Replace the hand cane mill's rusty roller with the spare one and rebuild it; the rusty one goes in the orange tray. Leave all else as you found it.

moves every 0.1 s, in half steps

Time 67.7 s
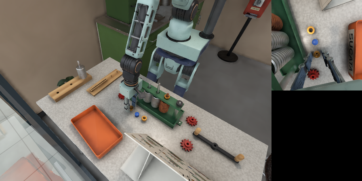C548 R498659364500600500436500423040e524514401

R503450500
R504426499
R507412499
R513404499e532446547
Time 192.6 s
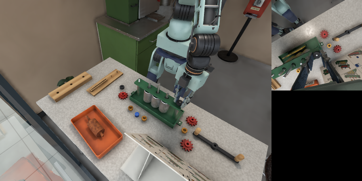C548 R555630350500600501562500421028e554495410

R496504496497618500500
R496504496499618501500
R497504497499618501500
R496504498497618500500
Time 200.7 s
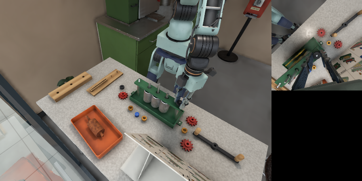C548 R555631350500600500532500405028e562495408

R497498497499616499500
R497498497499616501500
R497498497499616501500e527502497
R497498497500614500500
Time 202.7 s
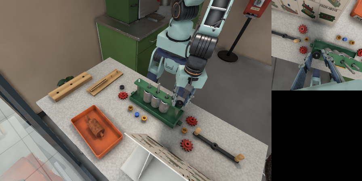C548 R554631350500600500400500502040e579497406

R500500500501384501500
R501500499501384501500
R501500499500384500500
R500500500500384500500
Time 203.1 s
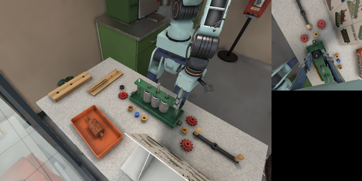C548 R554631349500600500435500424040e572496407

R499500501500384500500
R500500500500384500500
R500500500500386500500
R500500500500384500500
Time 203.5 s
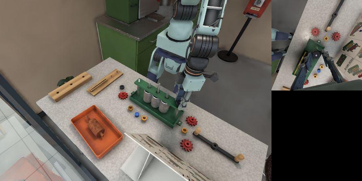C548 R554631350500600500517500401040e564495408

R500500500500384500500
R500500500500384500500
R500500500501384501500
R500502500501384501500
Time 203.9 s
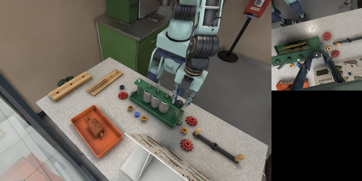C548 R554631350500600500580500440040e558495409

R500502500500384500500
R500500500500386500500
R500500500500384500500
R500500500501384501500
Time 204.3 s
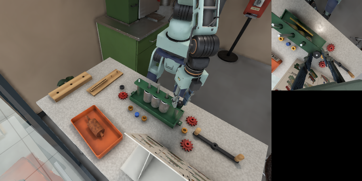C548 R554631350500600500594500534040e550496410

R500500500501384501500
R500500500500384500500
R500500500500384500500
R500500500500384500500
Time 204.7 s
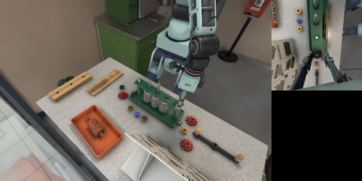C548 R554631349500600500533500594040e543498410

R500500500501384501500
R500502500501384501500
R500502500500384500500
R501500501500384500500
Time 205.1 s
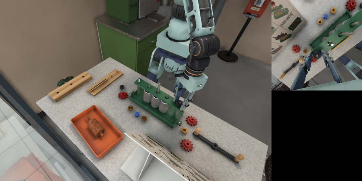C548 R554631349500600500459500591040e534501411

R500500500500384500500
R500500500501384501500e449528503
R500502500501386501500
R500500500500412500500
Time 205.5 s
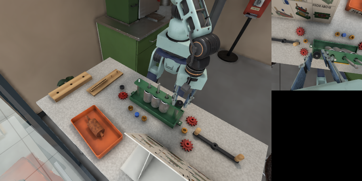C548 R554631349499600500404500526040e524506412

R500500500500456500500
hold
hold
R503500500501502499482
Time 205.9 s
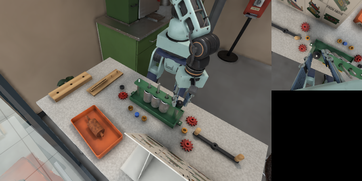C548 R554631349499600500400499496040e522507412

hold
R500500500
hold
hold
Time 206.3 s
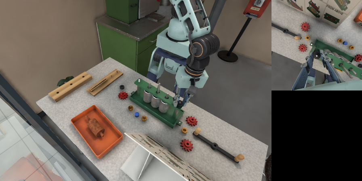C548 R554631349500600500400500497028e522508412

hold
R500500500500508500493
R500500500500548500504
R500500500499592499500
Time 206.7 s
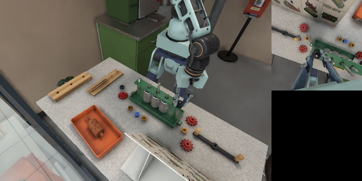C548 R554631349500600500401500512028e523507412

R500500500497612500500
R500500500500616500500
R500500500500616500500
R501500499500616500500
